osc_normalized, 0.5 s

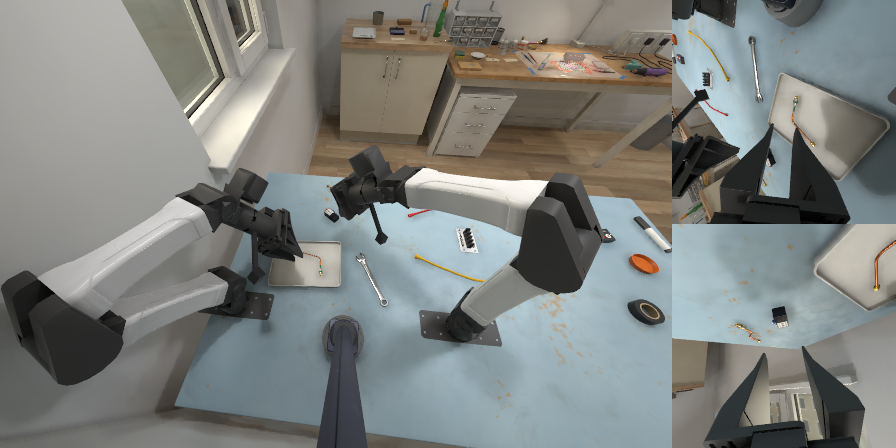R 335 17 107, 44 54 -72, -77 64 1, 45. L 160 137 120, 13 -62 -77, -12 76 -64, 27. Camera -88 8 635, 57 6 -82, 10 -99 0

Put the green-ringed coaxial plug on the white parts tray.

done
